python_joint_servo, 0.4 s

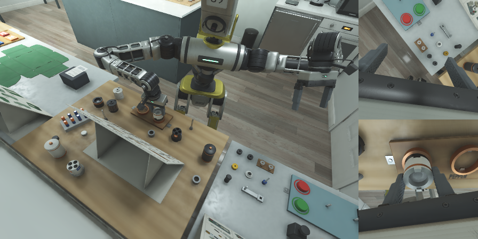R joints 75 66 -77 133 95 -92 -103, 285 -212 71, -16 10 -98, -19 -98 -7, 51. L joints 134 85 -89 127 -85 109 -121, 337 373 304, 45 16 -88, 34 -94 0, 110. Torso joints 380. Base. Camera 863 -47 704, -66 -6 -75, -17 98 7
right.servo_j([1.301, 1.159, -1.345, 2.328, 1.664, -1.601, -1.792])
right.gripper.move(0.051)
left.servo_j([2.343, 1.483, -1.558, 2.215, -1.486, 1.910, -2.108])
left.gripper.move(0.110)
torso.move(0.380)
base.move(0.000, 0.000, 0.000)

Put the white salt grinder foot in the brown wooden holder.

right.servo_j([1.290, 1.153, -1.350, 2.322, 1.656, -1.590, -1.804])
right.gripper.move(0.043)
